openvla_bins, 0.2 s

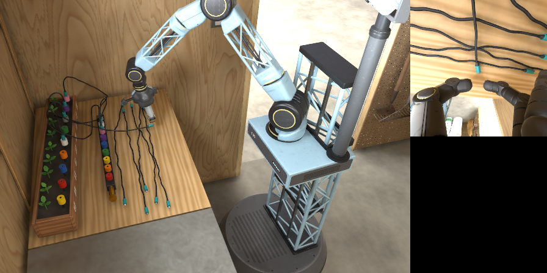R -266 -99 1810, 10 66 74, -40 -66 64, 21, tips 0 -25 157, 30 124 158, 0 20 159, -30 125 157. Base. Camera 2073, 2 -75 -66

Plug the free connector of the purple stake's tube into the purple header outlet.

127 132 131 128 127 125 34 128 127 130 128 129 127 128 134 131 128 129 127 128 128 128
